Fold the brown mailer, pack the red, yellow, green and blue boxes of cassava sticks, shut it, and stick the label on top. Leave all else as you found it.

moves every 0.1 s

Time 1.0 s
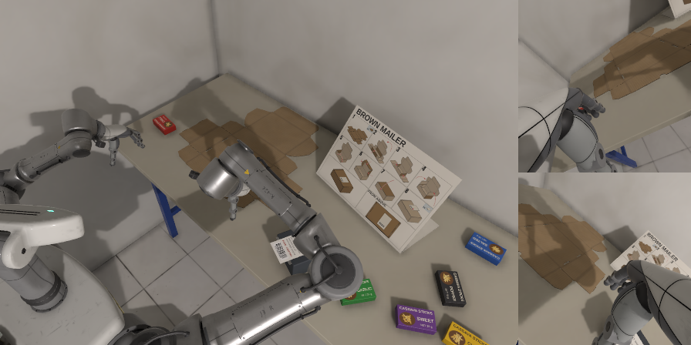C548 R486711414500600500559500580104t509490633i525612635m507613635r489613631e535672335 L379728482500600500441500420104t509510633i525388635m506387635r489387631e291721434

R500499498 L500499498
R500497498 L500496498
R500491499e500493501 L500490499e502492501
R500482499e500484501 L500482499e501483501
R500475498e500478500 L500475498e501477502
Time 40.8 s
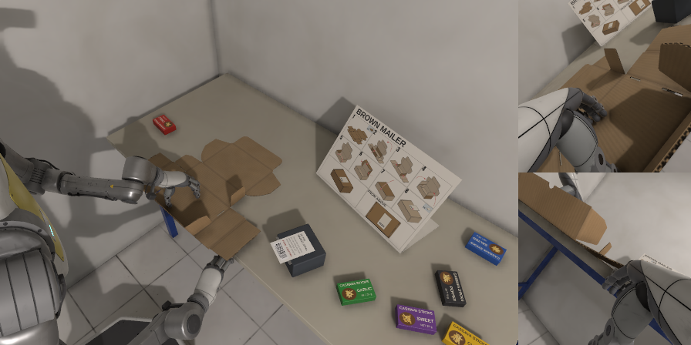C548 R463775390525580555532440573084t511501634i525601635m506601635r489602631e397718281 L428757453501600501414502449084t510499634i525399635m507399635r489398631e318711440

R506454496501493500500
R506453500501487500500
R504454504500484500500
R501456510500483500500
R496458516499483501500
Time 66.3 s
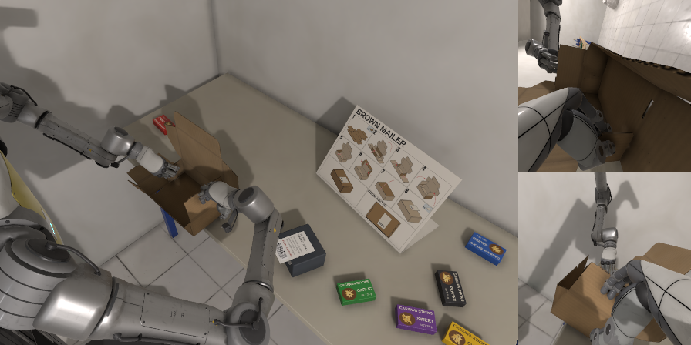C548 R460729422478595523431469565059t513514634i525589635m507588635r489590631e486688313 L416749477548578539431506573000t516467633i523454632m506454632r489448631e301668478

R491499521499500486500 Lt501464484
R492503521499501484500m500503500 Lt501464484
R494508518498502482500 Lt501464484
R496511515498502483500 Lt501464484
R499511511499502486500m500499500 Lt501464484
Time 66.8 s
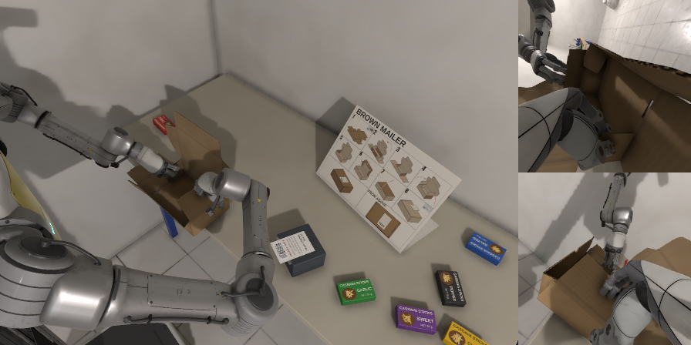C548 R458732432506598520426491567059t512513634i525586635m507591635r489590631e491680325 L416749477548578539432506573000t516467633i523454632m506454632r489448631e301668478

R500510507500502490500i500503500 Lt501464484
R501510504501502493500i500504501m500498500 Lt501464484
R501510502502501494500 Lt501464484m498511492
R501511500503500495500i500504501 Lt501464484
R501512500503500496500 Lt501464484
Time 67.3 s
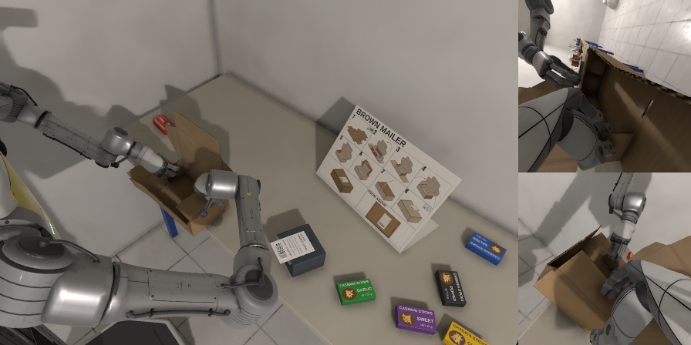C548 R459736435519596522427499568059t512513634i525588636m507589635r489590631e490680327 L416749477548578539432506573000t516467633i523454632m506454632r489448631e301668478

R501512499503501496500 L500502499t501464485
R501513499503501496500i500503500 Lt501464484
R502516499503500495500 Lt501464484
R504518499502500495500i501504501 Lt501464484
Lt501464484
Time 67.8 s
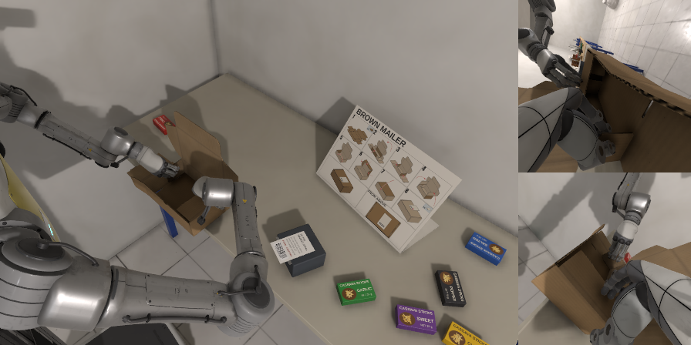C548 R458738435523593530426496568059t512513634i524587634m507589635r489590631e489682325 L416749477548578539432506573000t516467633i523454632m506454632r489448631e302668478

Lt501464484
Ri503505501 Lt501464484
Lt501464485
Ri503505502 Lt501464485
R504513499i503505502 Lt501464484
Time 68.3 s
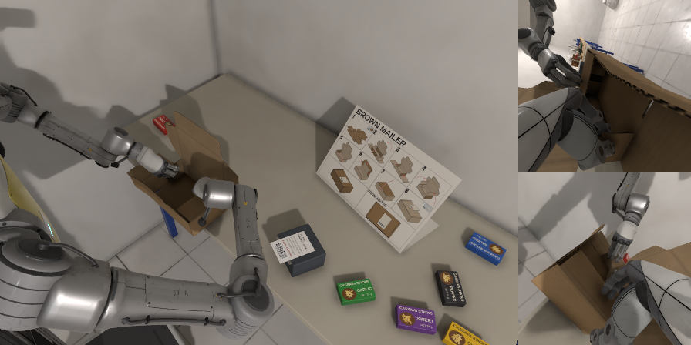C548 R458738435522592531426495567059t512513634i524588634m507589635r489590631e489683324 L416749477548578539432506573000t516467633i523454632m506454632r489448631e302668478

R505506497496501497500 Lt501464484
R506500496495501498500 Lt501464484
R505497495i503503501 Lt501464485
R505496494497501498500 Lt501464485
R505496493i501498500 Lt501464484
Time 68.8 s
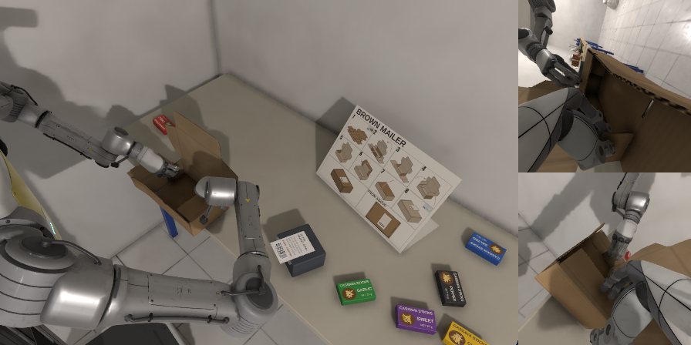C548 R461737434523593527427498568062t512513634i527594636m507589635r489590631e491681323 L416749478548579539431506573000t516467633i523454632m506454632r489448631e301668478

R504498493i500497500 Lt501464485
Ri499496499 Lt501464485
R501501497 Lt501464485
Ri500497499 Lt501464484
Ri500497500 Lt501464484
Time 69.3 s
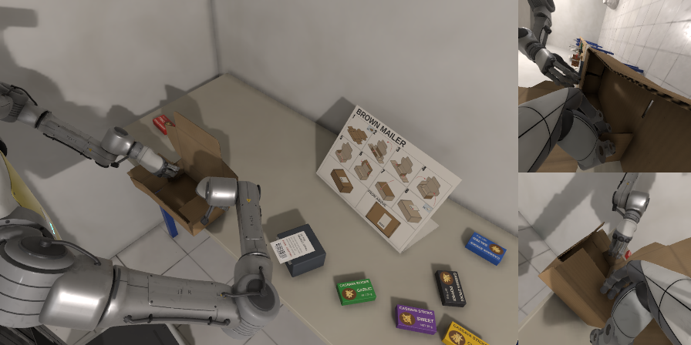C548 R462736433524593527427499569060t512513634i526590635m507589635r489590631e491680322 L416749477548578539432506573000t516467633i523454632m506454632r489448631e301668478

Lt501464484
R501503498i499498500 Lt501464484
R501507498500500499500 Lt501464484
R501512499501500498500 Lt501464484
R500514500501500498500 Lt501464484
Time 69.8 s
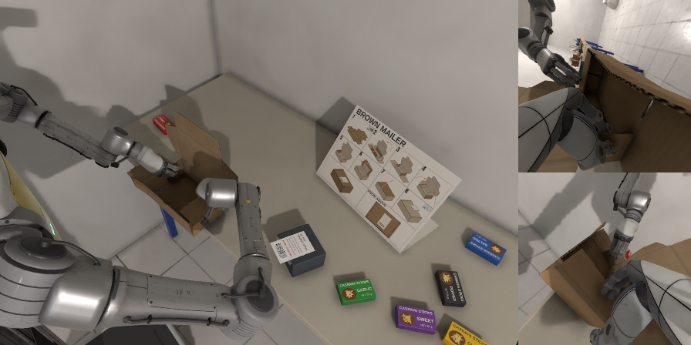C548 R462737433524593527427499568059t512513634i525588635m507589635r489590631e491681322 L416749477548578539432506573000t516467633i523454632m506454632r489448631e301668478

R501517500501500497500i500500501 Lt501464484
R502520500501500497500 Lt501464484
R503518500i501498501 Lt501464484
R501509499500501498500 Lt501464484
Ri501496500 Lt501464484
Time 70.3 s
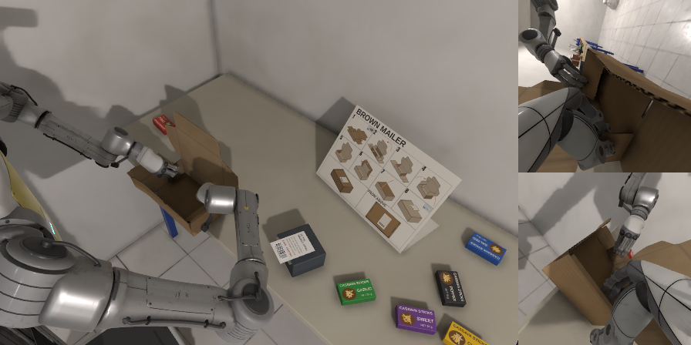C548 R461743434527592530427499568060t512513634i525590636m507589635r489590631e488684322 L416749477548578539432506573000t516467633i523454632m506454632r489448631e301668478

Lt501464484
Ri501496500 Lt501464484
R499502499t500503500i500499500m500497500r500497500 Lt501464484
R495506503500500499500t501505500i500501500m500495500r500495500 Lt501464484
R492510507501500498500i500501500m500495500r500495500 Lt501464484
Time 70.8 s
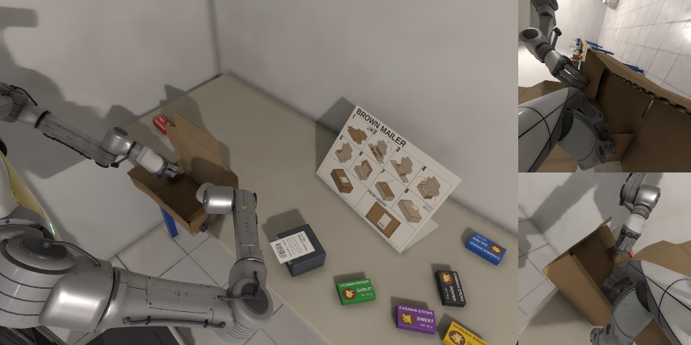C548 R461744434528591530427499569058t513514634i525590636m507588635r489588631e488685323 L416749477548578539432506573000t516467633i523454632m506454632r489448631e301668478

R492513507503500497500t501504500m500495500r500495500 Lt501464484
R495514505504500496500t501504500m500501500r500495500 Lt501464484
R498515502504500496500m500501500r500495500 Lt501464484
R501515500504500496500t500503500r500495500 Lt501464484
R501515499504500496500t500503500r500495500e495506498 Lt501464484
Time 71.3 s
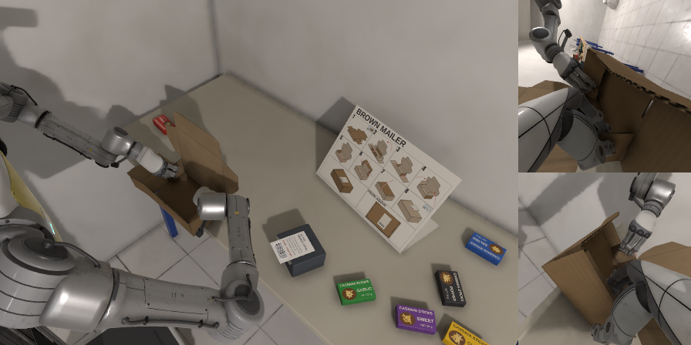C548 R458751438533587536427500569052t514521634i525591635m507585635r489580631e483690323 L416749477548578539432506573000t516467633i523454632m506454632r489448631e301668478

R501512499504500496500r500495500 Lt501464484
R500507500t500503500r500495500 Lt501464484
R499503500r500500499 Lt501464484
Rt500503500r500501500 Lt501464484
Lt501464484
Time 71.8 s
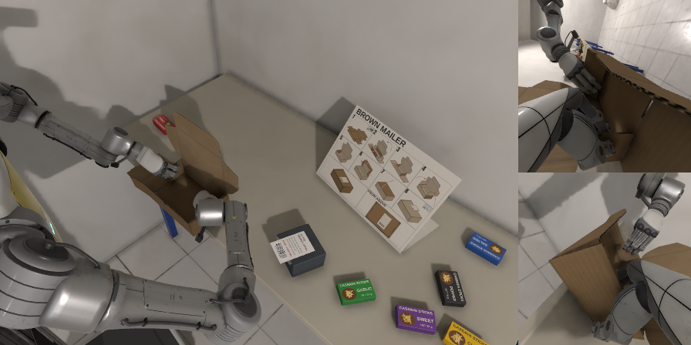C548 R458755438536585539427500568048t514524634i525591636m507585635r489577631e482691323 L416749477548578539432506573000t516467633i523454632m506454632r489448631e301668478

R500500499t500502500 Lt501464484
Rt500502500 Lt501464484
R500500499501499501500t500502500 Lt501464484
R502500498502499501500t500502500 Lt501464484
R503500498502499501500t500502500 Lt501464484
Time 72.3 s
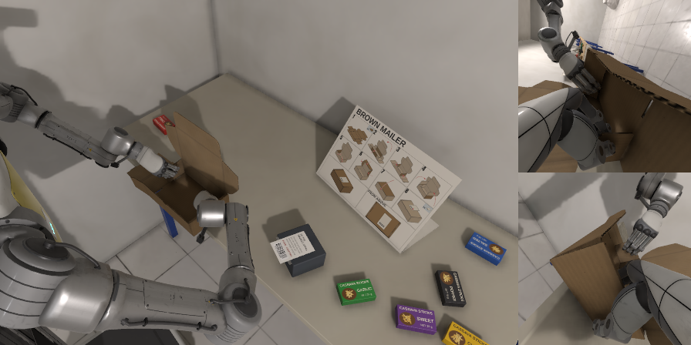C548 R459755438535584540427498568045t515527634i525591636m507586635r489578632e482691323 L416749477548578539432506573000t516467633i523454632m506454632r489448631e301668478

R502499498502498501500 Lt501464484
R502499498503498501500t500502500 Lt501464484
R502499498503498501500 Lt501464484
R502500497502499501500t500502500i499500500 Lt501464484
R503499497502499501500 Lt501464484
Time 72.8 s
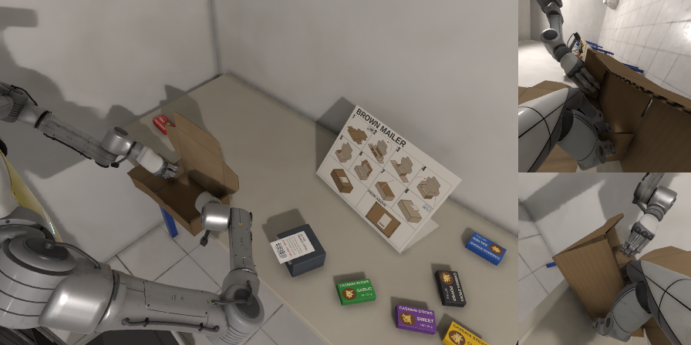C548 R459755438532584544425494566043t515530634i525592636m507586635r489578632e483690321 L416749477548578539432506573000t516467633i523454632m506454632r489448631e301668478

R503499497502499502500 Lt501464484
R502499498503498502500t500501501 Lt501464484m498512492
R502500498503498501500i501500500 Lt501464484
Rt500502500 Lt501464484
R501499498t501504500 Lt500464484
